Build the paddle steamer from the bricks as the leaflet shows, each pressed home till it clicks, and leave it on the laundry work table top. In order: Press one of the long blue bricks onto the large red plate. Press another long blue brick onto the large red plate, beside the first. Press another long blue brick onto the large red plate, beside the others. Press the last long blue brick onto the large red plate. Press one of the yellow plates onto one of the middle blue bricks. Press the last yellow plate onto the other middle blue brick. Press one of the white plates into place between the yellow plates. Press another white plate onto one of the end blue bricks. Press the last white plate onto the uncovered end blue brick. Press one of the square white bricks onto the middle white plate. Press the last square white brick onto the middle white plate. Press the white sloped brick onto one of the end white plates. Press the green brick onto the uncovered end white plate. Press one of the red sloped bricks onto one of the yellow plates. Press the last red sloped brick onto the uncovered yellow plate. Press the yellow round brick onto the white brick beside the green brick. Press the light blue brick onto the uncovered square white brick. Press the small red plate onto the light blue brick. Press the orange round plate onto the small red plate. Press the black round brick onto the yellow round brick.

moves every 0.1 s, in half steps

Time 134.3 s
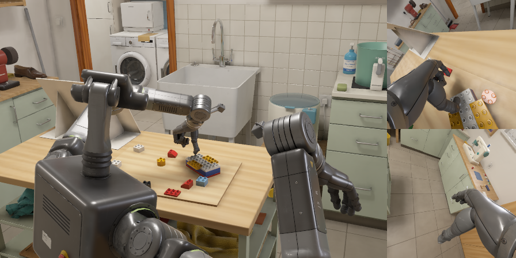C521 R557615420500600500587500549096t515488623i521606624m504606625r487607622l472604602e533622353 L489658598501600500558500418040t515491616i515416615m506456574r490460566l479460559e426596569

L498470500e499482492
L498478500
L496488500
hold
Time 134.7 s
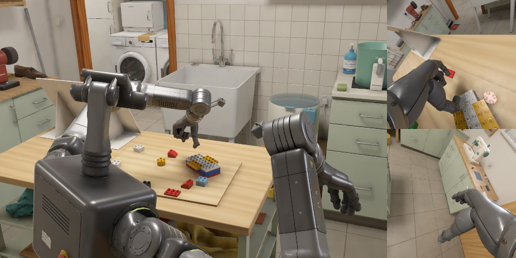C521 R557615420500600500587500549096t515488623i521606624m504606625r487607622l472604602e532622353 L489653598501600500558500418038t515490614i515416615m506456574r490460566l479460559e426593568

hold
L498500500
hold
hold
L498500500
hold
L498500500
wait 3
Lt500502502i499497503
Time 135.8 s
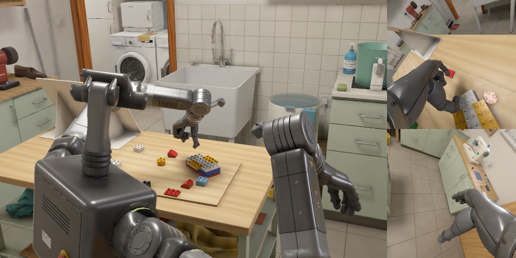C521 R557615421500600500587500549096t515488623i521606624m504606625r487607622l472604602e532622353 L489653598501600500558500418038t515490614i515416615m506456574r490460566l479460559e426593568

Lt501508507i499490508
Lt500515509i500483509
Lt499517506i501483504
Lt499513502
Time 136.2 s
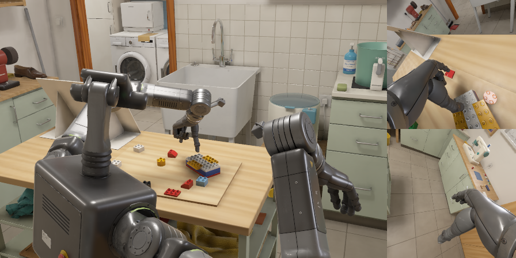C521 R557615421500600500587500549096t515488623i521606624m504606625r487607622l472604602e532622353 L489653598501600500558500418066t515508624i515396624m506456574r490460566l479460559e426593568

Lt502506500
Lt500503499
hold
hold
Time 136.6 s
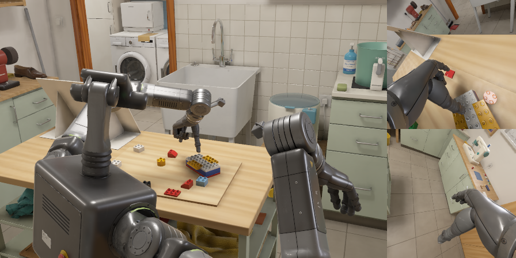C521 R557615421500600500587500549096t515488623i521606624m504606625r487607622l472604602e532622353 L489653598501600500558500418072t515512623i515394623m506456574r490460566l479460559e426593568

hold
L481490508500498500500t500490502i500511502
L462484520500496500500t500484502i500516502
L437488533500492500500t500484501i500516501
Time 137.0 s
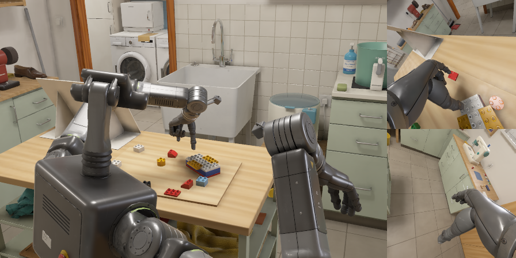C521 R557615420500600500587500549096t515488623i521606624m504606625r487607622l472604602e532622353 L484651601501600501559500420053t515500625i515408625m506456574r490460566l479460559e423593569

L416496543500486500500t500488500i500512500e437502514
L397498553500482500500t500489500i500512500e423504514
L385498560500480500500t500487500i500512500e417510512
L380500562498478500500t500493500i500504500m500500499e417516510
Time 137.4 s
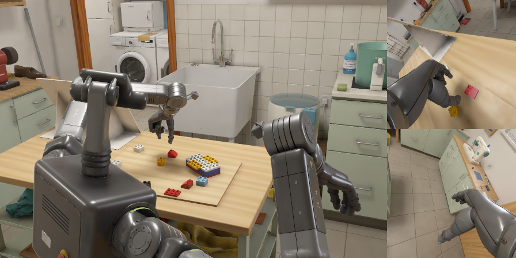C521 R556615421500600500587500549096t515488623i521606624m504606625r487607622l472604602e532622353 L462652612501600500570500428030t515485625i515423625m506456574r490460566l479460559e406594572

L383500560498476502500t500501500i500501500m500501500e424518506
L395506553500480502500t500498500i500502500m500501500e434520503
L408516545500484502500m500500501e444522502
L435528533500488500500t500499500i500501500m500499500
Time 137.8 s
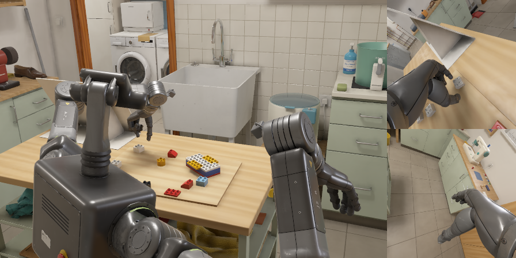C521 R556615421500600500587500549096t515488623i521606624m504606625r487607622l472604602e532622353 L443653622500600499578500438028t515483625i515425625m506457574r490460566l479460559e392599573

L456534523502492500500t501492499i501509499m500499499r500500499
L479532510502494502500t500498500i500501500m500499500r500500501
L492522503m500500501r500500501
Lm500500501
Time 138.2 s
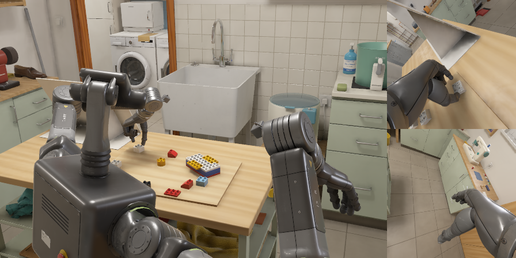C521 R556615421500600500587500549096t515488623i521606624m504606625r487607622l472604602e532621352 L437660625499600500581500441024t515480624i515426625m506456575r490460566l479460559e389602574

L500502498
hold
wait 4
L500496498
hold
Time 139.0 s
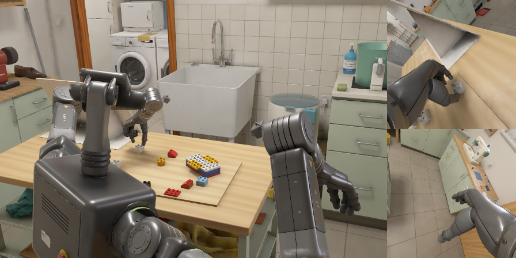C521 R556615421500600500587500549096t515488623i521606624m504606625r487607622l472604602e532621353 L437660625499600500581501441025t515481625i515426625m506456575r490460567l479460559e389602574

hold
hold
L498510498500500498500
L498522498
L498524498
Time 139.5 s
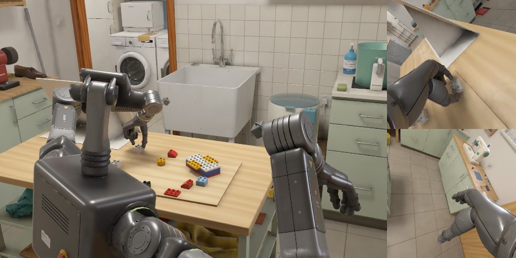C521 R556615421500600500587500549096t515488623i521606624m504606625r487607622l472604602e532621353 L437663625500600500581500441025t515481625i515426625m506456575r490460567l479460559e389603574

L500518500t500496500i500503500
Lt500494500i500505500
Lt500494500i500505500
L500498498t500495500i500505500
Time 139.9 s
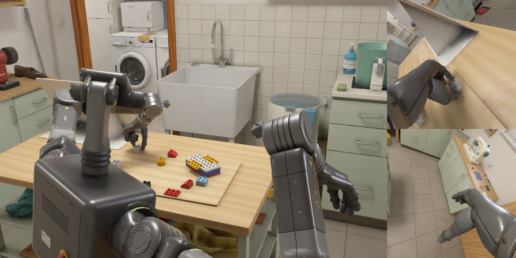C521 R556615421500600500587500549096t515488623i521606624m504606625r487607622l472604602e532621353 L438665625500600500581500441017t515475625i515430626m506456575r490460567l479460559e389604574

Lt500495500i500505500
Lt500496499i500504499m500500499r500500499
Lt501489497i501512497m500500497r500500497l500500499
Lt502481494i503519494l500500497
Lt502479493i503521493m500500497r500500497
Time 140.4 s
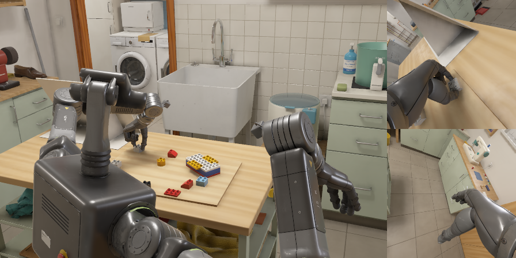C521 R556615421500600500587500549096t515488623i521606624m504606625r487607622l472604602e532621353 L438665625500600500581500441014t515473624i516432625m506456572r490460564l479460557e389604574

Lt502479493i503522493m500500497r500500497l501500498
Lm500500497r500500497l501499498
Lm500500497r500500497l501499498
Lm500500497r500500497l500500498
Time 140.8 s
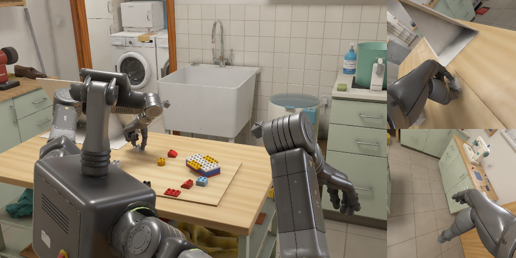C521 R556615421500600500587500549096t515488623i521606624m504606625r487607622l472604602e532621353 L438665625500600500581500441014t515473624i515432625m507456568r490460560l479460554e389604574

L498494500m500500497l500500498
L498476500t501479494m500500497r500499497l500500498
L500454498
L511434489500504500500m500499497l500499498
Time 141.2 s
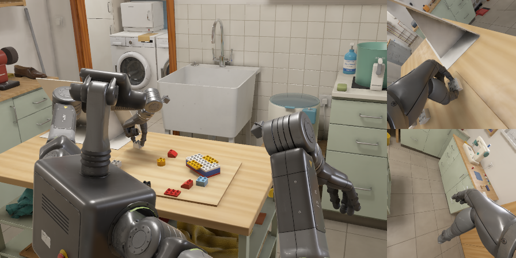C521 R556615421500600500587500549096t515488623i521606624m504606625r487607622l472604602e532621353 L438659625500600500581500441014t515473624i515432625m507456565r491459557l479460552e388603574

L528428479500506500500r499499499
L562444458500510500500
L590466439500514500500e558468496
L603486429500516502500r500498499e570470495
